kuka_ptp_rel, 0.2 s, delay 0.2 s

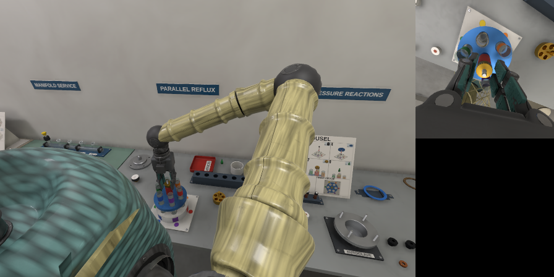R joints 106 12 65 116 -83 -64 -97, 534 140 187, -1 0 -100, 27 -96 0, 34. Torso joints 747. Base. Camera 24 -238 789, 79 29 -54, 32 -95 -4

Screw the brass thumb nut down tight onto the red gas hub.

PTP_REL {A1 0.00, A2 -0.12, A3 0.01, A4 -0.05, A5 0.02, A6 0.00, A7 0.06}
GRIP(13.9)
